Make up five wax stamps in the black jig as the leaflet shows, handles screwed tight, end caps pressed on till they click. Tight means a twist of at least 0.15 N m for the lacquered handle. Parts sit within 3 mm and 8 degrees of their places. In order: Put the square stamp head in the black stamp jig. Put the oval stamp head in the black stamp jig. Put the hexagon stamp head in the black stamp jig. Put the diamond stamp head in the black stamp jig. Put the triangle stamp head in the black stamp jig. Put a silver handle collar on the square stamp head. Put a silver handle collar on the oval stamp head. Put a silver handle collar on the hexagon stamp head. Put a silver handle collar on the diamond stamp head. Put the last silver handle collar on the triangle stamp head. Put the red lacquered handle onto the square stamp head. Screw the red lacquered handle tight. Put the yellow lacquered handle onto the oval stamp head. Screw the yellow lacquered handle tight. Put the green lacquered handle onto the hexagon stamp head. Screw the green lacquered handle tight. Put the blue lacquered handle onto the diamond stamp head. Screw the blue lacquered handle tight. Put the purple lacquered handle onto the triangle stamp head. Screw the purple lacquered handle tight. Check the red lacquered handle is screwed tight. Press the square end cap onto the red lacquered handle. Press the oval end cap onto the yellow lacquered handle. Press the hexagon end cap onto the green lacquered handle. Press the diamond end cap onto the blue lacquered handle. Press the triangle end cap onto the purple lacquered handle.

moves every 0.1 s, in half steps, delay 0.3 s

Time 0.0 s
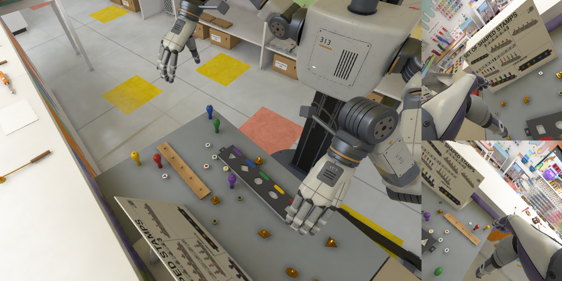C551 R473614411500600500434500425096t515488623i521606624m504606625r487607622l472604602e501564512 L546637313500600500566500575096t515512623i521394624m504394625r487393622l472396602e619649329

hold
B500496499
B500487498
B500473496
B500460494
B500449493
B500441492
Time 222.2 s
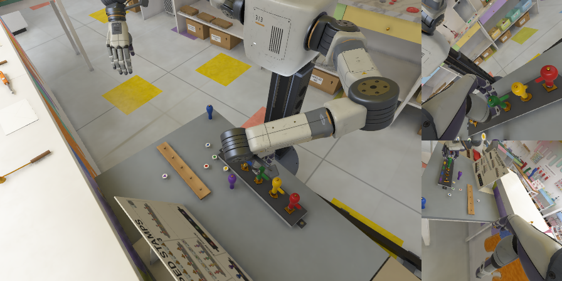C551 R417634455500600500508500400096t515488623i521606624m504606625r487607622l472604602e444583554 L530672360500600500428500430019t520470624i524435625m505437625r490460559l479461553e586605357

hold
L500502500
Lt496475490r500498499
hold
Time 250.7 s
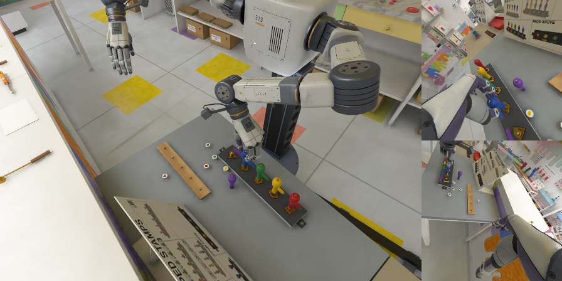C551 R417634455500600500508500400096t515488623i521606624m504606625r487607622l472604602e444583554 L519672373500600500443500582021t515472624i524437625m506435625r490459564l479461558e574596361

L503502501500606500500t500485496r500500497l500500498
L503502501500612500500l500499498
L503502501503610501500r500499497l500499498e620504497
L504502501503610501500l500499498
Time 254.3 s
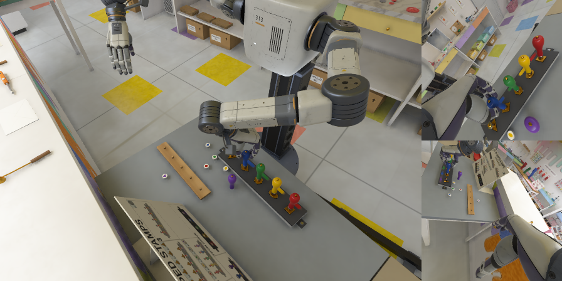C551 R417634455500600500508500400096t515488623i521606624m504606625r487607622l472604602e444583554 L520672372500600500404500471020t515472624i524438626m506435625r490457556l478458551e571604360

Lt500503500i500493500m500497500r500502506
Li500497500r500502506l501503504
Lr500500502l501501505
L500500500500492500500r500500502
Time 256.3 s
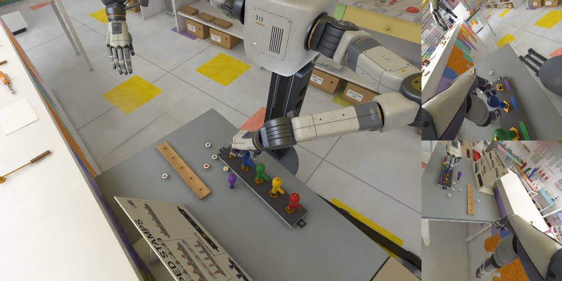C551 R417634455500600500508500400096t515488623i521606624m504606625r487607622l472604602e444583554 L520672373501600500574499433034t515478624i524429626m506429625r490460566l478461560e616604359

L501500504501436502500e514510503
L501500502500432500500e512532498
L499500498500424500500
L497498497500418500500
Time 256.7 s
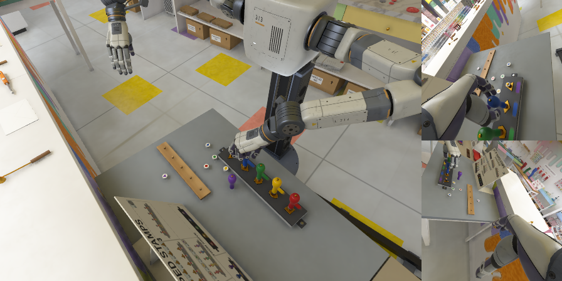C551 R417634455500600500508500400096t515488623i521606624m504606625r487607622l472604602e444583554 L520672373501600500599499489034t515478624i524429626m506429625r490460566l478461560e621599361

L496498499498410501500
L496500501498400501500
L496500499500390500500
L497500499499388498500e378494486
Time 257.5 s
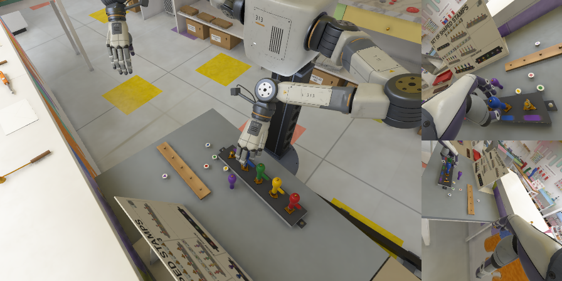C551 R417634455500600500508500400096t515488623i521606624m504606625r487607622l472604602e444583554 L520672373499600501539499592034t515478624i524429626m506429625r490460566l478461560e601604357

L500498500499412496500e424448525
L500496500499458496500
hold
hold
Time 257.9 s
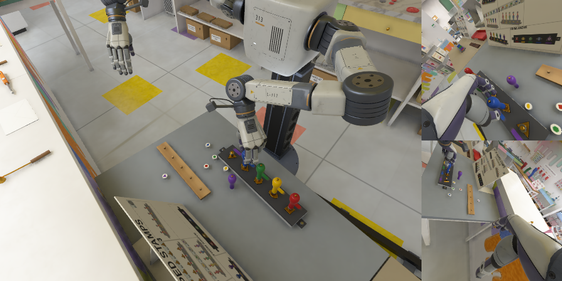C551 R417634455500600500508500400096t515488623i521606624m504606625r487607622l472604602e444583554 L519672373499600501459499591034t515478624i524429626m506429625r490460566l478461560e579600359

hold
hold
Lt500493500i500506500m500505500
Lt500490500
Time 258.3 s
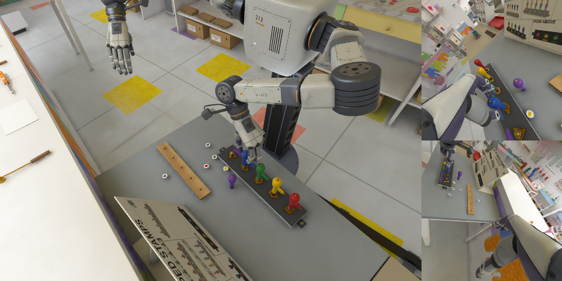C551 R417634455500600500508500400096t515488623i521606624m504606625r487607622l472604602e444583554 L520672373500600500443500582034t515478624i524429626m506429625r490460566l478461560e574597361

Lt500495500i500506500m500505500
Li500505500m500505500
Lt501494499i499504499m500503499
Lt502482495i498507498m500507497r500500497l501500498
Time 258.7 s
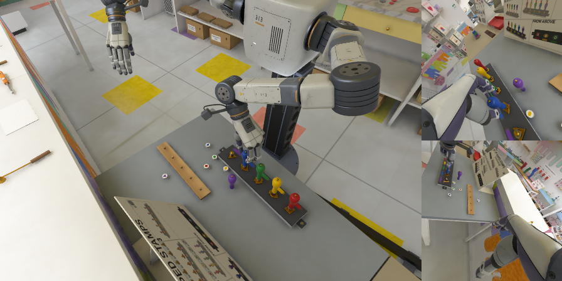C551 R417634455500600500508500400096t515488623i521606624m504606625r487607622l472604602e444583554 L519672373500600500443500582025t515473624i524434626m506433625r490460566l478461560e574597361

Lt503472490i498511496m500510495
Lt503472489i498512496m500512495r500500497l501500497
L500500500500506500500t503472489i498515495m500514494r500500497
L501502502500528500500t502473490r500500497l500500498
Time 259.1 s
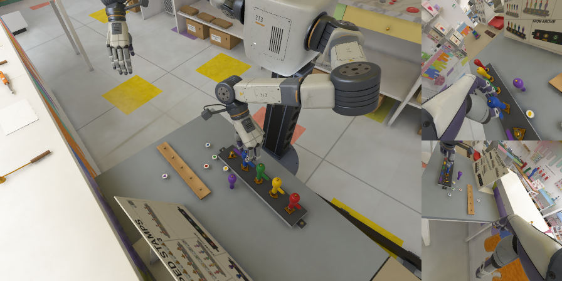C551 R417634455500600500508500400096t515488623i521606624m504606625r487607622l472604602e444583554 L519672373500600500443500582021t515471625i524436626m506435625r490460565l479461559e574597361

L501502502500556500500r500500497l500500498e530486495
L503502501500584500500t502474490r500500497l500500498
L503502501500602500500t502475490i498513495m499513495l500499498e579486489
L502502499500610500500t502476491i498513496m499512496r500499497l500499498
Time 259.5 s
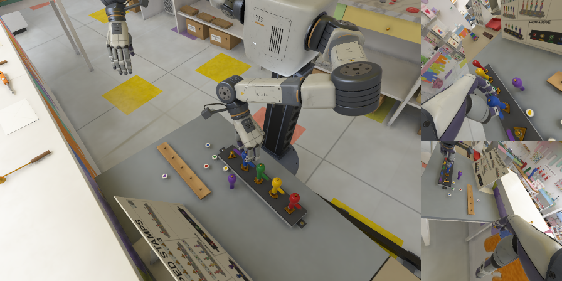C551 R417634455500600500508500400096t515488623i521606624m504606625r487607622l472604602e444583554 L519672373500600500450500587019t516469624i524436626m506435625r490460561l479461556e575596361

L502502499501612502500i498512496l500499498e616500492
L502502499503610501500m500511496l500499498
L502502499500608500500t501477492r500499499
L502502499501602502500e600514513
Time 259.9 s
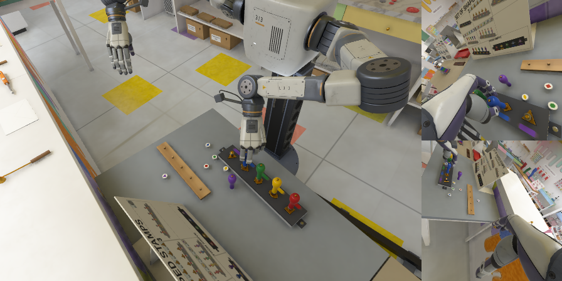C551 R417634455500600500508500400096t515488623i521606624m504606625r487607622l472604602e444583554 L520672373501600500516500599019t515470624i524437625m506435625r490460558l479460553e590594359

L502504499503596501500e574494516
L499504498503584501500t501478493i498511497r499499499
L499502498501570502500
L501502497501560502500m500510496r499498499
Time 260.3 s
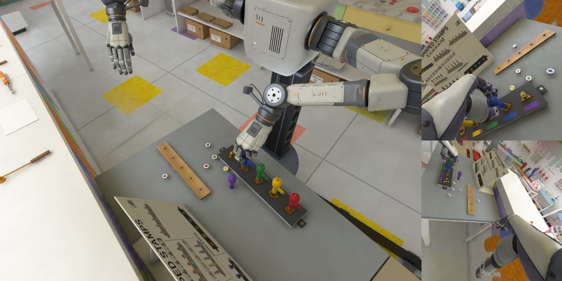C551 R417634455500600500508500400096t515488623i521606624m504606625r487607622l472604602e444583554 L520672373501600500581499559019t515470624i525437625m506435625r490459557l478459552e613596360

L501502497502556499500t502479492e509504501
L499504496502558499500t501480493i498510497e502530495
L499504498502560499500m500509497
L499502498502562499500t501479493
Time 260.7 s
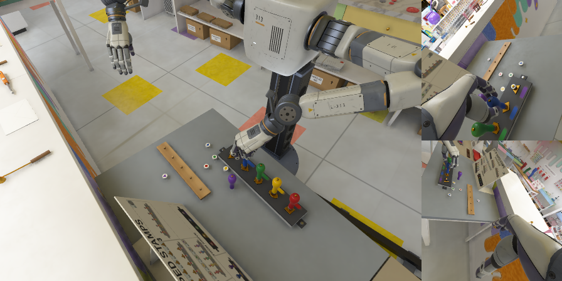C551 R417634455500600500508500400096t515488623i521606624m504606625r487607622l472604602e444583554 L520672373500600499600500510019t515470624i525437626m506435625r490458556l478459551e620593362

L499502498500568500500t502477492i498511496m499510496
L499504498500578500500
L499504498502590499500
L499502498502600499500m500511496e424516485
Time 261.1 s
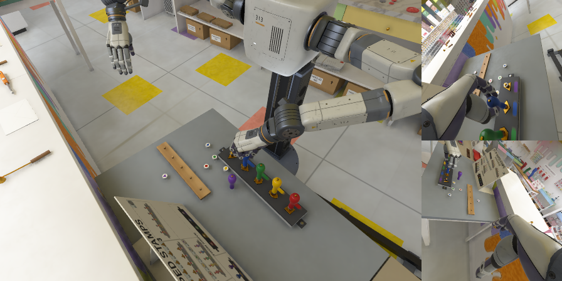C551 R417634455500600500508500400096t515488623i521606624m504606625r487607622l472604602e444583554 L520672373501600500595499467019t515470624i525437626m507435625r489457556l478459551e619599361

L497502499502606499500t502475491i497512496
L498502501502612499500
L498504501501612497500m500512495e393506498
L498502501499602498500
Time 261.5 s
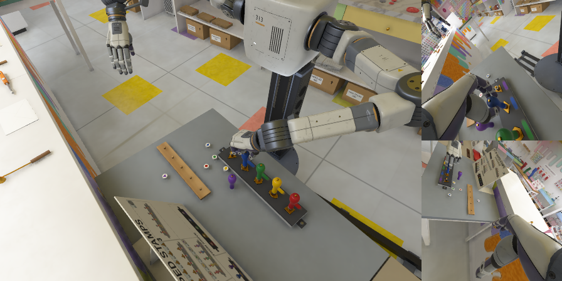C551 R417634455500600500508500400096t515488623i521606624m504606625r487607622l472604602e444583554 L520672373500600499558500419019t515470624i525437625m506435625r489457556l478459551e609604358

L498502501499594498500e418496508
L500502500499582498500
L500502500499570498500
L500502500499560498500e457496509
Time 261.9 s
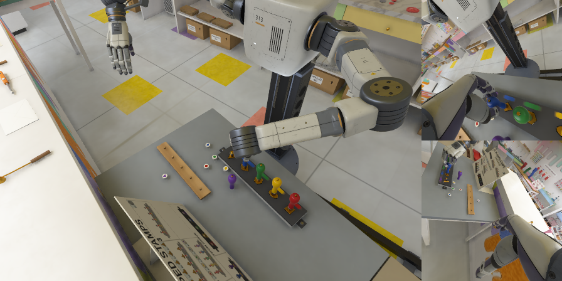C551 R417634455500600500508500400096t515488623i521606624m504606625r487607622l472604602e444583554 L520672373499600500485500401019t515470624i524437625m506435625r489457556l478459551e590605357

L500502500499552498500t500474490m500511496
L500502500497544499500
L498502501499538498500
L499502498499530498500
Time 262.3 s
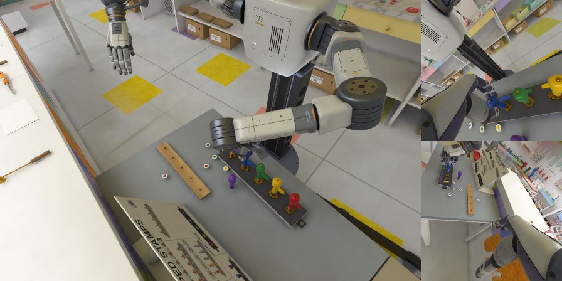C551 R417634455500600500508500400096t515488623i521606624m504606625r487607622l472604602e444583554 L520672373499600501438500422019t517470624i524437625m506436625r489457556l478459551e579605358

L499502498499526498500t497475490i498514495e485492505
L500502500498522501500
L500502500498518501500
L500502500500504500500t495474490
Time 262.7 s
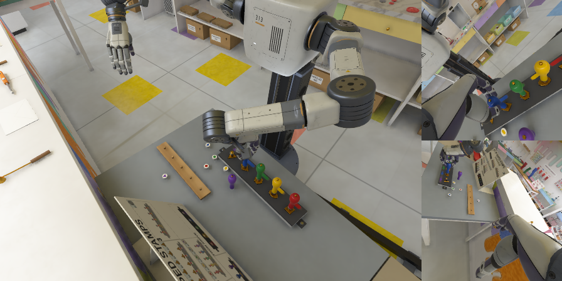C551 R417634455500600500508500400096t515488623i521606624m504606625r487607622l472604602e444583554 L520672373500600501420500440019t519470624i524436626m506436625r489457556l478459551e574605360

L500502500499494498500i498515495m500511495
L499502498500492500500
L500502500t495474490
L500502500500500500500
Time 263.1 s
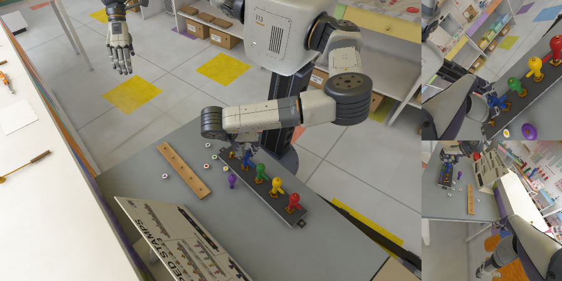C551 R417634455500600500508500400096t515488623i521606624m504606625r487607622l472604602e444583554 L520672373500600500413500451019t519470624i524436625m506436625r489457556l478459551e572604360

hold
L500502500t496479493i498511497m500509497
Lt498492498i499504499m500503499
Lt500501500i500499500m500499500
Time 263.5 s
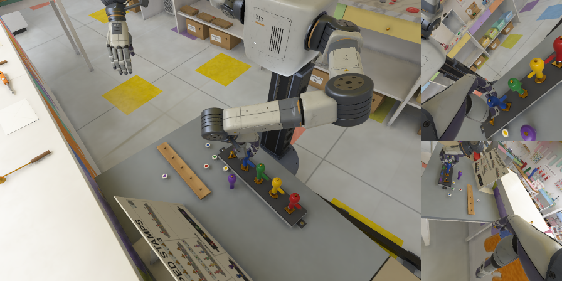C551 R417634455500600500508500400096t515488623i521606624m504606625r487607622l472604602e444583554 L520672373500600500415500448019t518470624i524436625m506436625r489457556l478459551e573604360

Lt500503500i500497500m500497500
Lt499504500i500495500m500495500
Lt498511500i500489500m500488500r500501502l500501503
Lt498510500i500491500m500491500r500502506
Lt498506500i500495500m500495500r500502504l501503504
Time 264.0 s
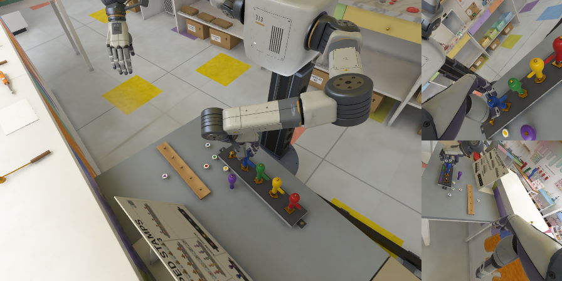C551 R417634455500600500508500400096t515488623i521606624m504606625r487607622l472604602e444583554 L520672373500600500414500448022t518471624i524435626m506435625r489457556l478459551e573604360

Lr500502506l501501504
Lt499500500r500501505l501501504
L500498500l500499503
L500482500l500500502
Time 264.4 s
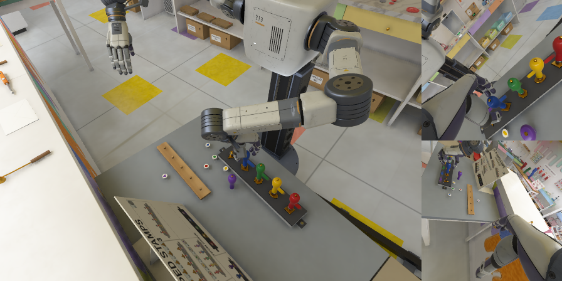C551 R417634455500600500508500400096t515488623i521606624m504606625r487607622l472604602e444583554 L520673373500600500414500448043t516482624i524424626m506424625r490459560l478460555e573604360

L500462500500496500500r500500501
L496442495500478500500l501500501e511474500
L493432492500456500500e519470500
L490448484500430500500e530480495
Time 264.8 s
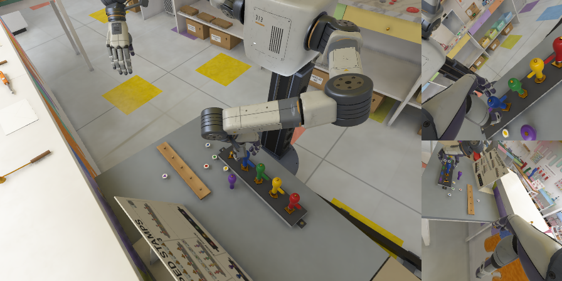C551 R417634455500600500508500400096t515488623i521606624m504606625r487607622l472604602e444583554 L520671373500600500414500448043t515482624i524425626m506424625r490460565l478461559e573604360

L486476479500406500500e543496491
L485496476500396500500e555506489
L485500476500392500500e566506489
L484500478500392500500e571500491
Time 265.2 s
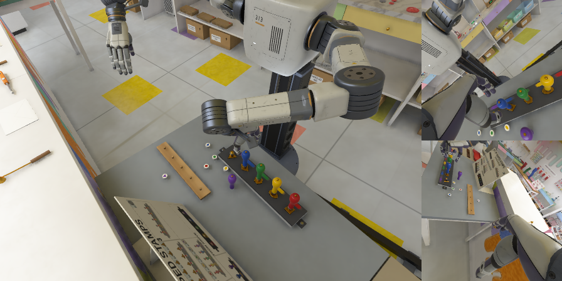C551 R417634455500600500508500400096t515488623i521606624m504606625r487607622l472604602e444583554 L518659371500600500433500425043t515482624i524425626m506424625r490460566l479461559e577598360

L484500480501392502500e581498494
L484500478499390503500e584498497
L486502478499390503500e582492502
L486500478500392500500e573482508
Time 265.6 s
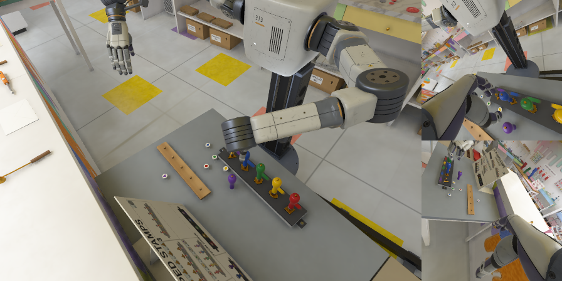C551 R417634455500600500508500400096t515488623i521606624m504606625r487607622l472604602e444583554 L515659367501600500494500400043t515482624i524425626m506424625r490460566l479461560e589599358

L484502478501392502500e562474512
L483506483499402503500e545468513
L486512486499414503500e526460514
L488522485498422501500e507456512
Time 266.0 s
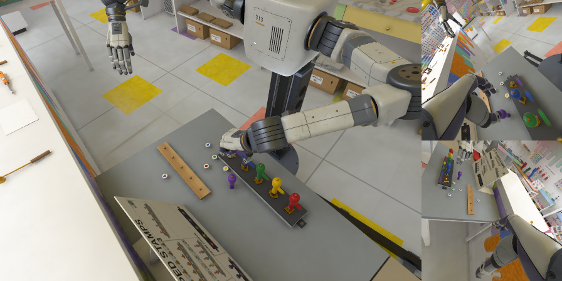C551 R417634455500600500508500400096t515488623i521606624m504606625r487607622l472604602e444583554 L512659362501600500573499432043t515482624i524425626m506424625r490460566l479461560e605597358

L491546486498432501500e489474506
L492562490498448501500e482498498
L495558498498474501500e487520492
L498540501498492501500e495528491
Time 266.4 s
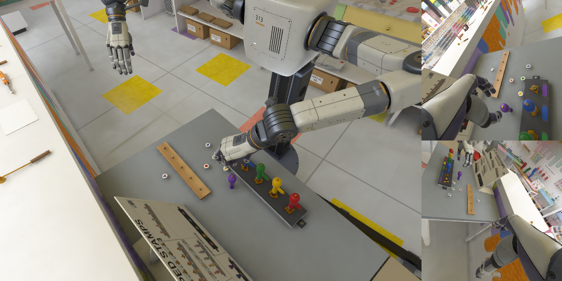C551 R417634455500600500508500400096t515488623i521606624m504606625r487607622l472604602e444583554 L509661358501600501600499491043t515482624i524425626m506424625r490460566l479461560e610589361

L500518500e502520495
hold
L500500500500500500500
L500500500
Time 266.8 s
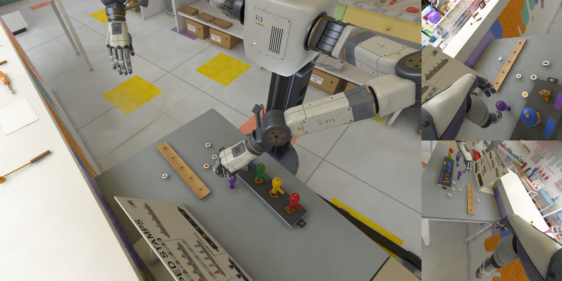C551 R417634455500600500508500400096t515488623i521606624m504606625r487607622l472604602e444583554 L508672357500600500599500514043t515482624i524425626m506424625r490460566l479461560e608592360

hold
L500502500
L500512500
L502524499e496520495
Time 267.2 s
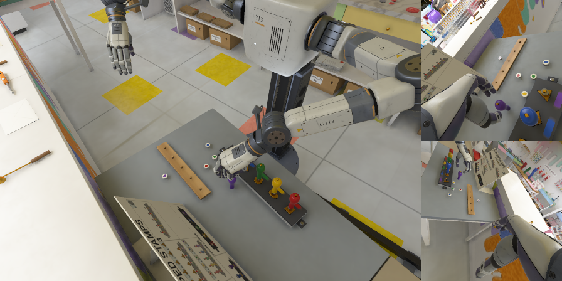C551 R417634455500600500508500400096t515488623i521606624m504606625r487607622l472604602e444583554 L508673357500600500599500515043t515482624i524425626m506424625r490460566l479461560e608593360

L502536499e504536492
L502540499e504540492
L500532500e498532494
L499518498e503520497
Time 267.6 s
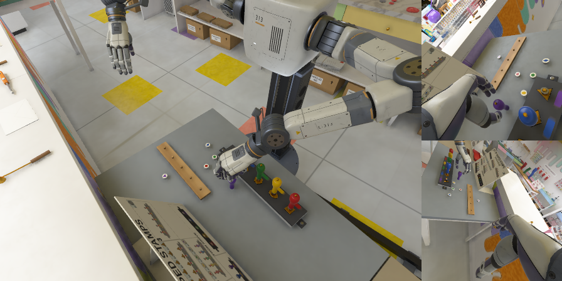C551 R417634455500600500508500400096t515488623i521606624m504606625r487607622l472604602e444583554 L508675357500600500599500514043t515482624i524425626m506424625r490460566l479461560e608594359

L500508500
hold
hold
Lt500498500i500503500m500502500
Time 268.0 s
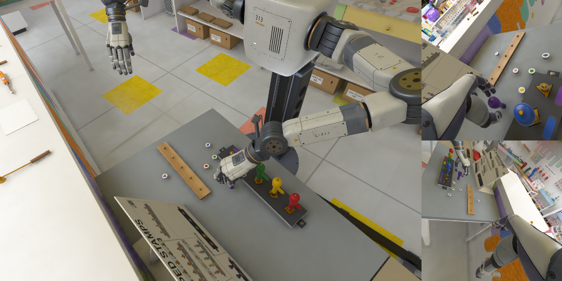C551 R417634455500600500508500400096t515488623i521606624m504606625r487607622l472604602e444583554 L508681356500600500599500515043t515482624i524425626m506424625r490460566l479461560e608601358

Lt500495500i500506500m500504500
Li500506500m500504500
Lt500495500i500506500m500504500
Lt500496500i500506500m500504500
Lt499496500i500506500m500504500
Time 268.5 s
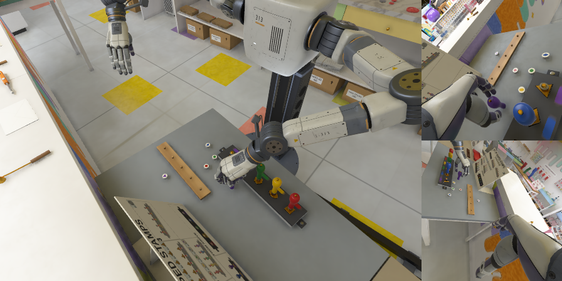C551 R417634455500600500508500400096t515488623i521606624m504606625r487607622l472604602e444583554 L508682357500600500599500515039t515480624i524427626m506426625r490460566l479461560e608601358

Lt499496500i500506500m500504500
Lt500496500i500506500m500504500
Lt501500500i500501500m501504500
Lm501504500
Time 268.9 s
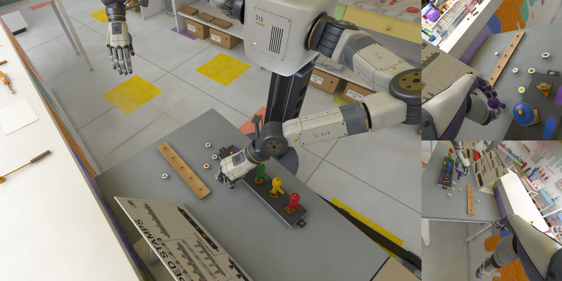C551 R417634455500600500508500400096t515488623i521606624m504606625r487607622l472604602e444583554 L508682357500600500599500515027t515475624i524435626m506431625r490460566l479461560e608601358

Lm500505500
Lt500493499i499506499m500501500
Lt500486497i499509498m499502499r500500498l500500498
Lt500485497i499508498m500502498r500500497
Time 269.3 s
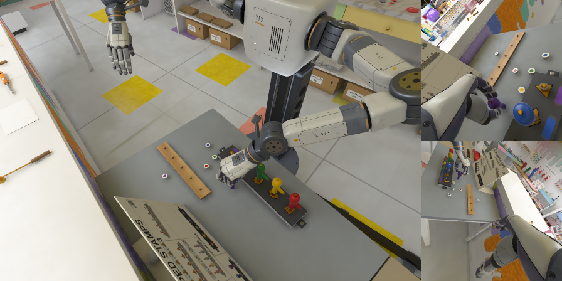C551 R417634455500600500508500400096t515488623i521606624m504606625r487607622l472604602e444583554 L508682357500600500599500515024t515475625i524437626m507436625r490460566l479461560e608601358

Li499508498m500505498l501500497
L500498500t502487497r500500497
L500492500r500500497l501499498e506508500
L500478500l500500498e511510500
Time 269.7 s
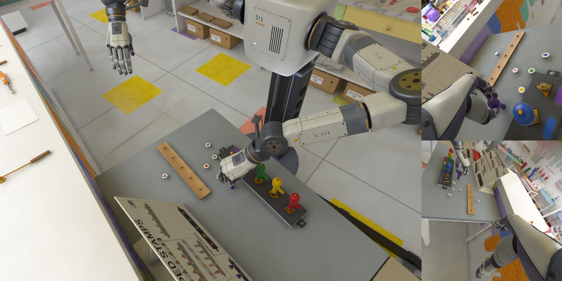C551 R417634455500600500508500400096t515488623i521606624m504606625r487607622l472604602e444583554 L508682357500600500599500515021t514473625i524439626m506436625r490460564l479461558e608601358

L500464500r500500497l500500498
L500442506500486500500
L500424517500468500500t503486497i498509497m499506498r500499497l500499498
L500436530499448498500t503485496l500499498e501490502
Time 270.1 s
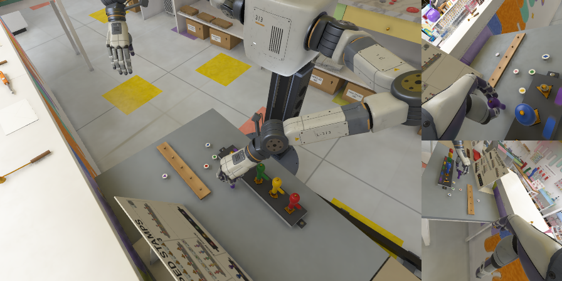C551 R417634455500600500508500400096t515488623i521606624m504606625r487607622l472604602e444583554 L508679357500600500599500515020t514473625i525439626m507436625r490460561l479460555e609603358

L501462538499432498500t503484495i498510496m500507497r500499498l500499498e483514495
L500488542500420500500t503482495m500507497r500499498l500499498e459516491
L499496545500410500500i498511496e427498492
L499500551500404500500r500499499l500499499e397486497
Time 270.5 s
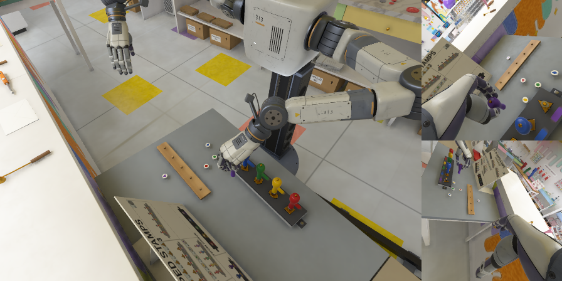C551 R417634455500600500508500400096t515488623i521606624m504606625r487607622l472604602e444583554 L508666361501600500591499541020t515473625i524439626m506437625r490459558l478459553e611599359

L501502555499402498500r500498499e378482504
L501502555499398498500e367478514
L500502553499400498500e370482523
L502502552501402497500e378464538
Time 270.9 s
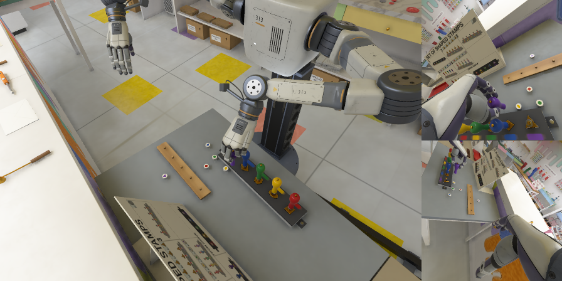C551 R417634455500600500508500400096t515488623i521606624m504606625r487607622l472604602e444583554 L508665370499600501548500588020t515472625i525439626m506437625r490458556l478458551e598600357

L503504550501410496500e390442550
L502506542501424496500e413438553
L501514527501450497500e445468535
L502518512501474497500
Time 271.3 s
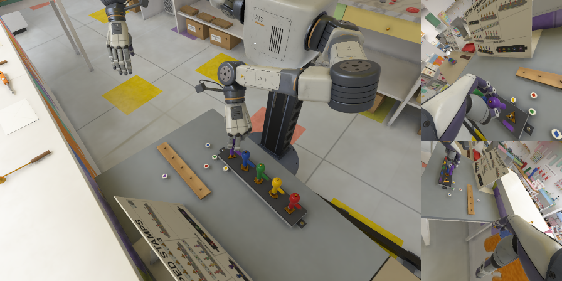C551 R417634455500600500508500400096t515488623i521606624m504606625r487607622l472604602e444583554 L509665381499600500480499598020t515472625i525439626m506437625r490457555l478458551e573595362

L503514503501490497500
hold
hold
L499500503
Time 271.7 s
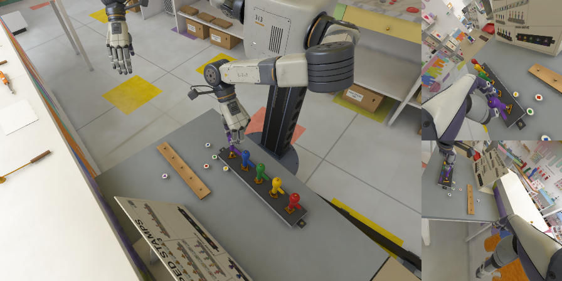C551 R417634455500600500508500400096t515488623i521606624m504606625r487607622l472604602e444583554 L509667386500600500450500587020t515472625i525439626m506437625r490457555l478458551e560588369

hold
hold
L501504497501500502500
L502510495502500506500
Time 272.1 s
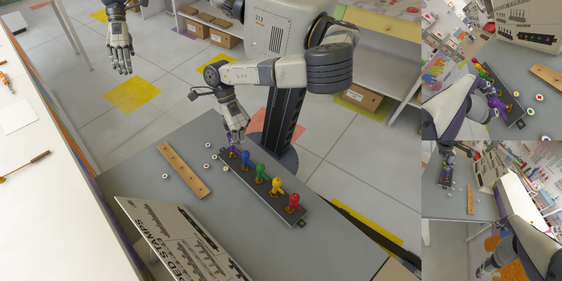C551 R417634455500600500508500400096t515488623i521606624m504606625r487607622l472604602e444583554 L509668386501600500450500586020t515472625i525439626m506437625r490457555l478458551e560588369

L501512497
L500510500
L500508500
L500506500
